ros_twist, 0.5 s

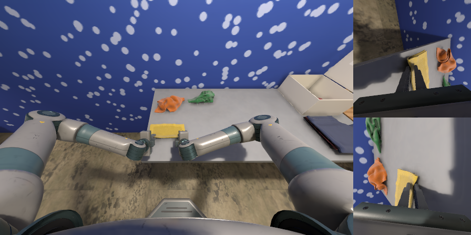R 545 -19 24, 70 11 -70, -71 -1 -71, 14. L 545 152 24, 70 -10 -71, 71 1 70, 15. Base. Head 0 49. Camera 134 1 692, 66 0 -75, 0 -100 0

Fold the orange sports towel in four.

right_twist: {linear: {x: 0.012, y: -0.001, z: 0.012}, angular: {x: 0.02, y: 0.01, z: 0.00}}
right_gripper: {position: 0.027}
left_twist: {linear: {x: 0.011, y: 0.000, z: 0.013}, angular: {x: 0.00, y: 0.00, z: 0.00}}
left_gripper: {position: 0.027}
cmd_vel: {linear: {x: 0.000, y: 0.000}, angular: {z: 0.000}}
head: {pan: 0.00, tilt: 0.00}
